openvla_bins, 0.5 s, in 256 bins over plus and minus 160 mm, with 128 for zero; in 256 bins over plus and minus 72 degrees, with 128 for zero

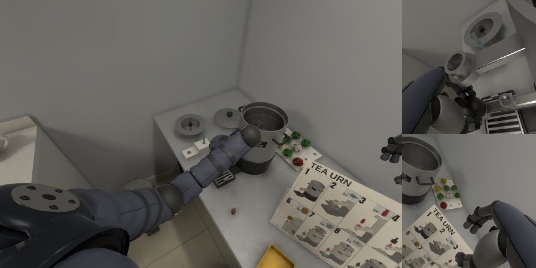R 398 68 369, 0 70 71, 33 -67 66, 41, tips 15 19 124, 23 75 126, 6 74 126, -10 40 66, -22 39 60. L 85 85 761, 0 70 71, 72 49 -49, 31, tips 16 -23 125, 24 -69 126, 6 -69 125, -10 -40 66, -21 -39 59. Base. Camera 762, 0 -70 -71

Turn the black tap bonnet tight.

128 128 128 128 128 128 108 128 128 128 128 128 128 128 128 128 128 128 128 128 128 128 128 128 129 128 179 180 38 129 117 125 127 133 126 128 132 126 128 128 124 129 128 125 128 128 128
